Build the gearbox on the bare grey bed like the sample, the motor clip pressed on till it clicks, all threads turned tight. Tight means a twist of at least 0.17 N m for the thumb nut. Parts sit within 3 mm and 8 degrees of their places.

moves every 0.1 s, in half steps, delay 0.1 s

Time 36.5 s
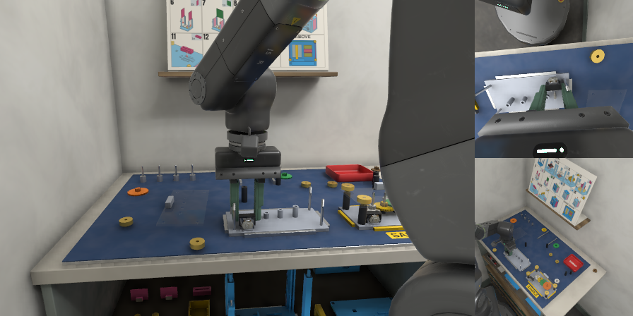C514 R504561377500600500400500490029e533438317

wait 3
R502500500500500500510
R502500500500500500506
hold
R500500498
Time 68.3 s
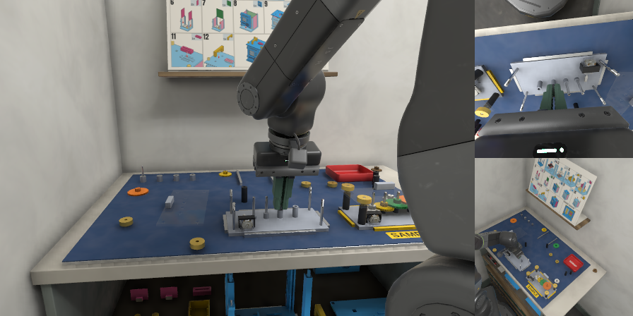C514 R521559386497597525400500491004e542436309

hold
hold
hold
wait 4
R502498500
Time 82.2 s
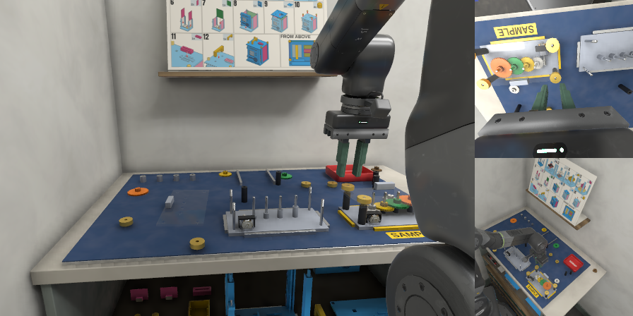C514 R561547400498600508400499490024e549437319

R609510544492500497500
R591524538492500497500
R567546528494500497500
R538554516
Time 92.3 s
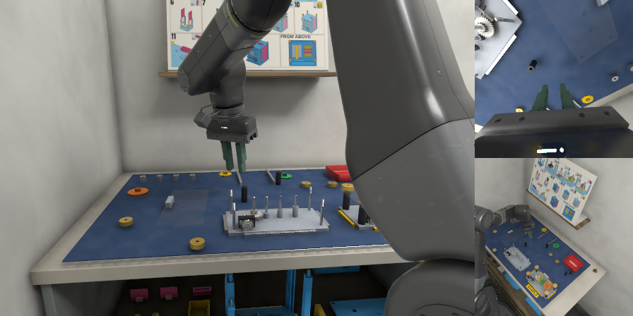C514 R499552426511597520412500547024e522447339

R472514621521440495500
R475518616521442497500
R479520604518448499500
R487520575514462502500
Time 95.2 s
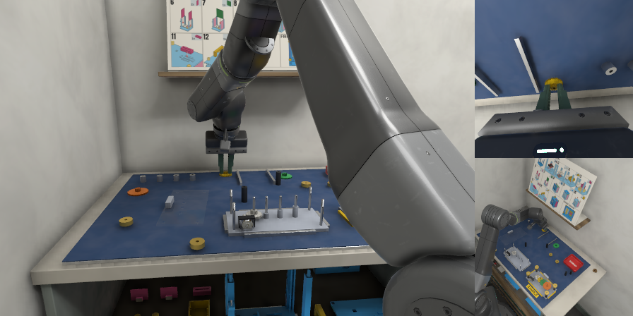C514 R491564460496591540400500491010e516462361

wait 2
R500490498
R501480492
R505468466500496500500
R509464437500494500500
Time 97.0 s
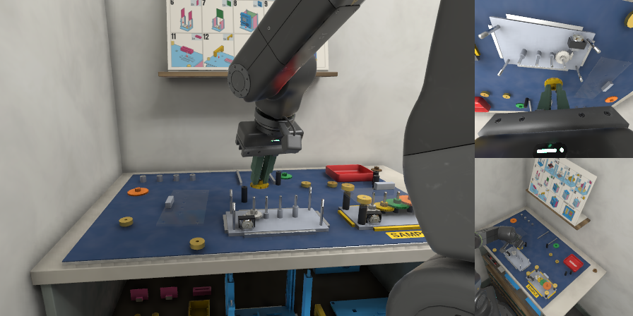C514 R512548392486591539405500467010e545435304

R507506479
hold
R500500500
hold
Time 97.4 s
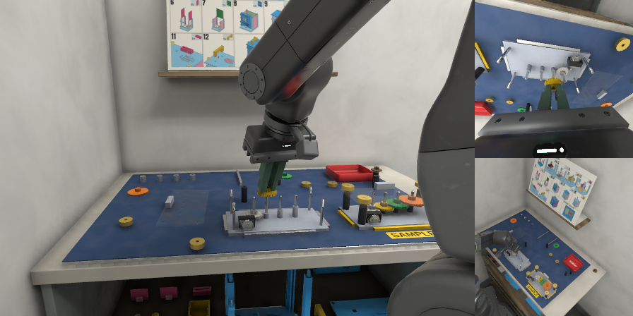C514 R514549386486591538406500466010e548435299

hold
hold
R500500502
R500500502500498500500
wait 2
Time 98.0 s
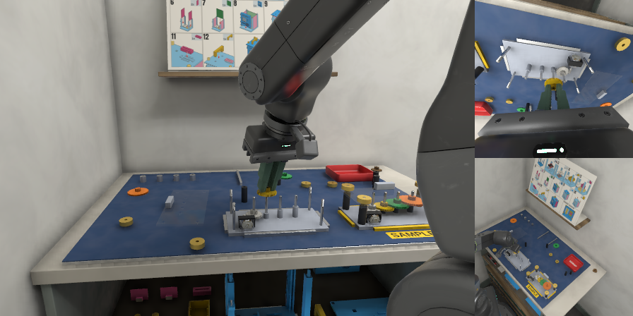C514 R514549386486591538406500465010e548435299

R500502500
R500506500
R500512498
R500514498
hold
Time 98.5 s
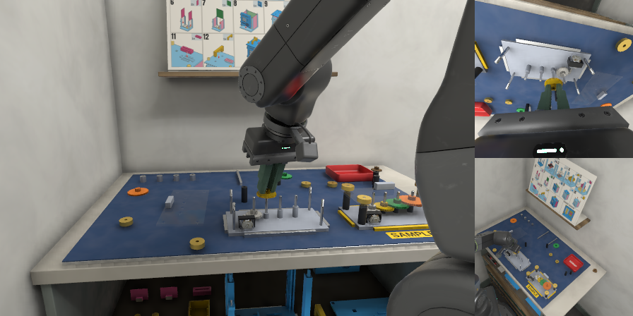C514 R514551386486591538406500465010e548435300

R502502500
hold
hold
R500518500
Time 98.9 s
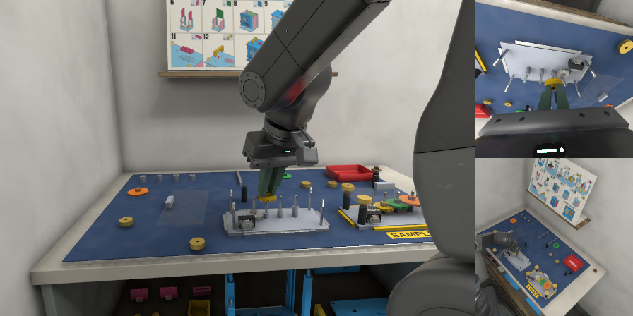C514 R514552386486591538406500465010e547435301

R500534500
R500536500
R502528498
R500516498
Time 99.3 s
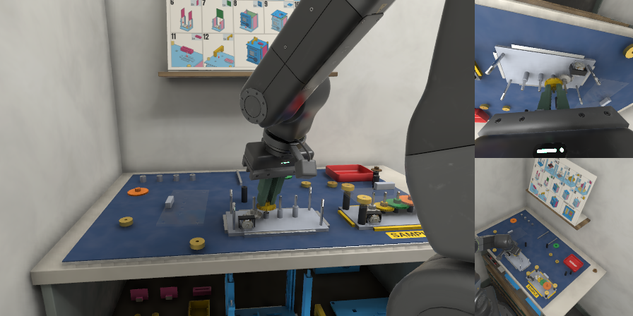C514 R514557386486591538406500465010e544436305

hold
hold
R502500500
hold
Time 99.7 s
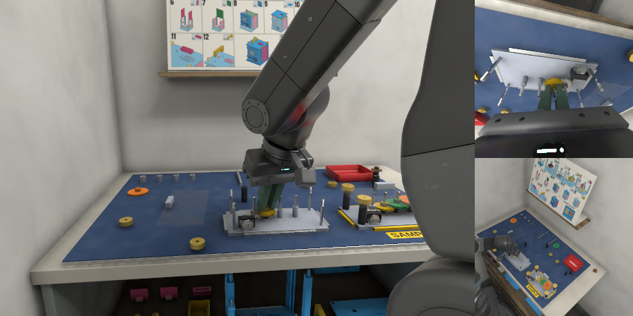C514 R514559386486591538406500465010e543436307

hold
R500500500500500500510
R500500500500500500507
hold
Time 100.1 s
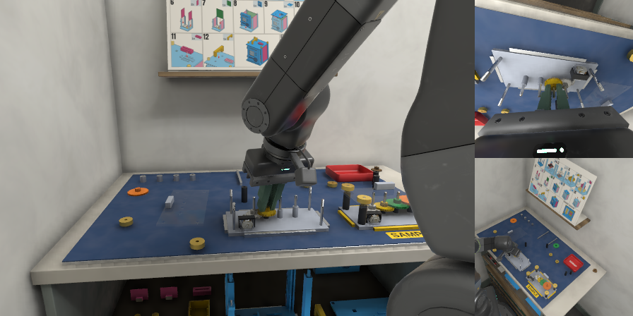C514 R514559386486591538406500465010e543436307

hold
R502498500
R502488500
R500474500
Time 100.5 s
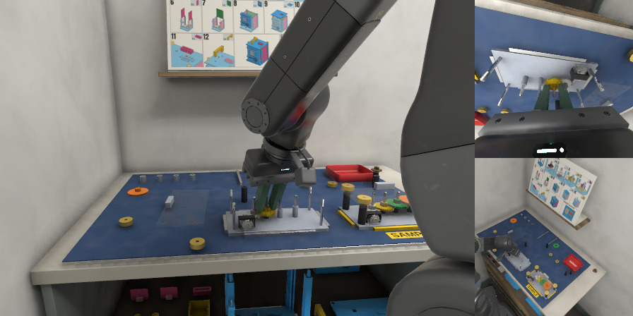C514 R514559386486591538406500465017e543436307

R500462500
R503458505500502500506
R513466534498504500500
R524478568496508499500
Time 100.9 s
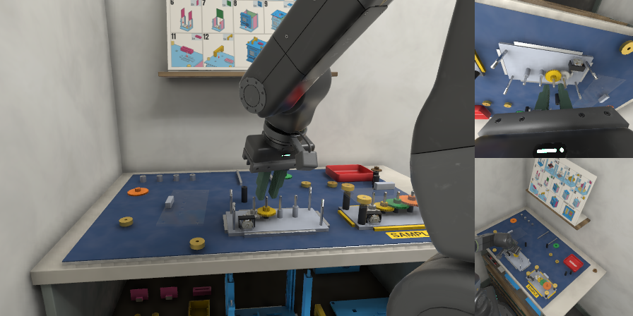C514 R514552386486591538406500465017e547435301

R532492596494510499500
R539500609492512497500
R540504613492512497500
R540504613494512497500
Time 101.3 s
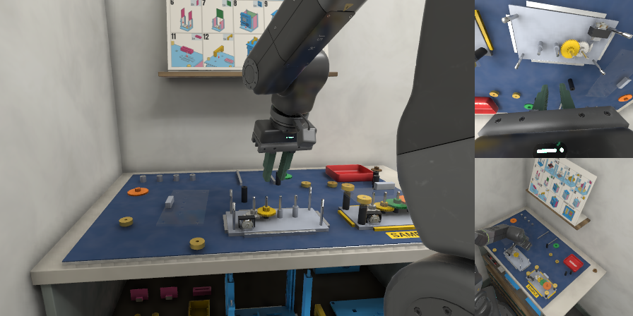C514 R520549405489593535404499472023e542437314

R540502611494512497500
R540502611494512497500
R538504611494512499500
R534510610494512499500
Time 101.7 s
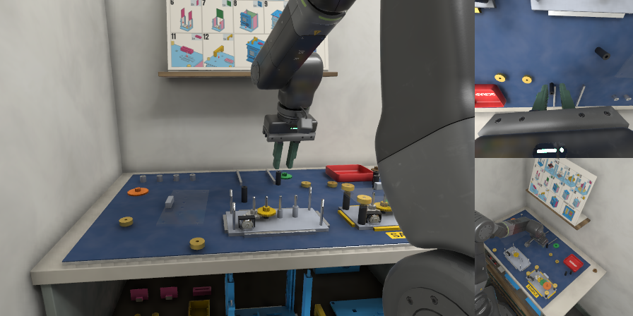C514 R529550429494595531402500480023e538442335

R524524601494512499500
R511536587496510499500
R505536559498508498500
R501528535498504498500
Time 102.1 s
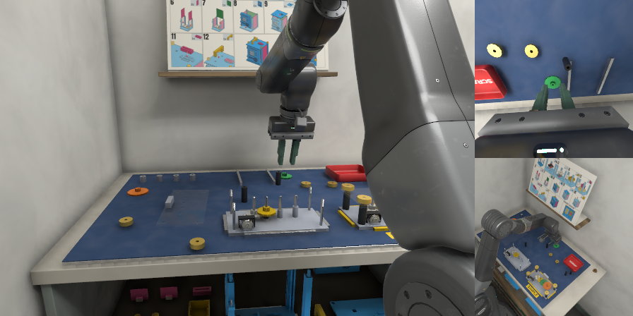C514 R534556451496596526401499489023e537453355

R498514514
hold
hold
hold
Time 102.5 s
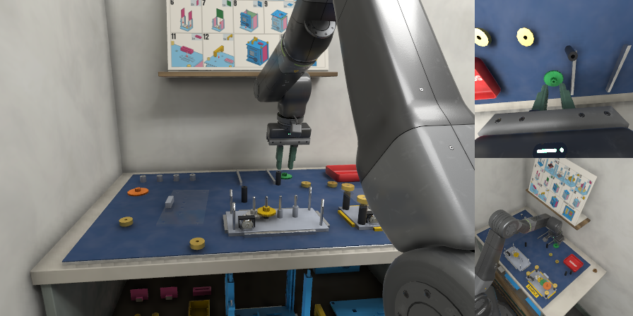C514 R534560456498597525400500490023e536457361

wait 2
R501498496
R501496496
R501496496
hold
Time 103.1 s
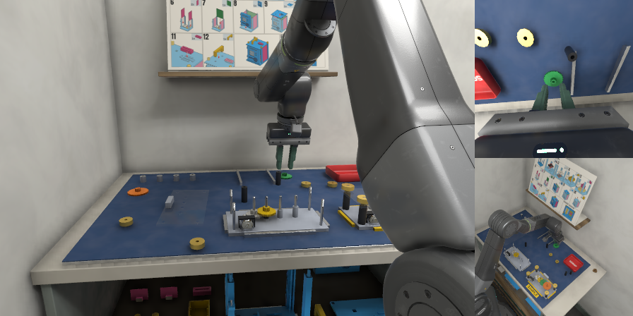C514 R534560456498597526400500490023e536456361

hold
hold
R501508496
R503518496
R503522496
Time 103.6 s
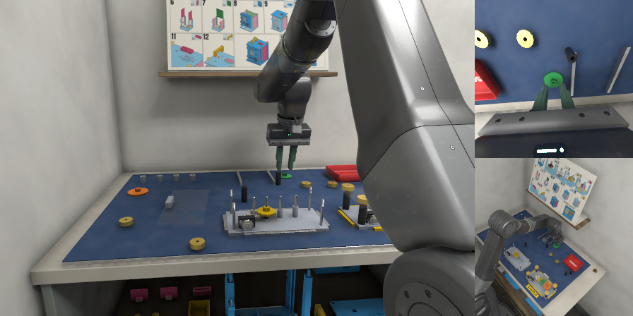C514 R534561455498597526400500490023e536456361

R500518498
R500510498
hold
hold
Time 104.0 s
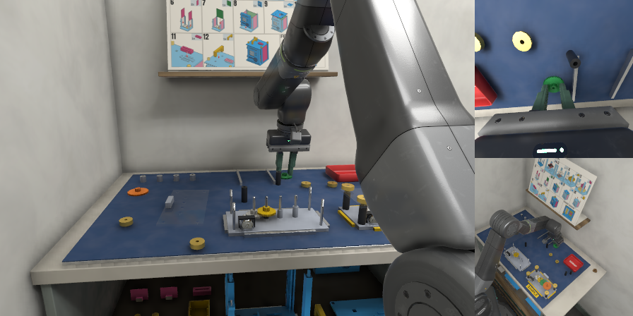C514 R534564455498597526400500490023e536458362

R500498498500500500477
hold
hold
hold
hold
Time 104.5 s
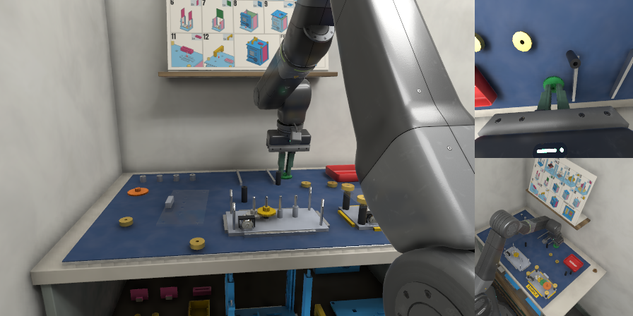C514 R534564455498597525400500490010e536458362

hold
R502490498
R501478496
R503458478
R502442456
